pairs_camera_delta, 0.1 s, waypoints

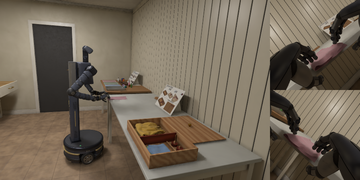R -382 133 2195, 51 57 65, 51 -81 31, 46, tips 15 16 125, 21 77 126, 4 77 125, -12 78 122, -28 79 109. L -414 109 2306, 70 71 -1, -68 67 28, 45, tips 15 -17 124, 21 -77 125, 4 -77 125, -13 -77 122, -28 -79 109. Base. Camera 605, 4 -98 -21

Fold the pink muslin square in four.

R: position x=+0 y=+1 z=+0 rotation rx=-0.2 ry=-0.3 rz=+0.4 grip=+1 index index_x=+0 index_y=+0 index_z=+0 middle middle_x=+0 middle_y=+1 middle_z=+0 little little_x=+0 little_y=+0 little_z=+0 | L: position x=+1 y=-1 z=-1 rotation rx=+0.2 ry=-0.6 rz=+0.7 grip=+1 thumb thumb_x=+0 thumb_y=+0 thumb_z=+0 index index_x=+0 index_y=+0 index_z=+0 little little_x=+0 little_y=+0 little_z=+0 | base forward=+0 left=+0 turn_left=+0.0
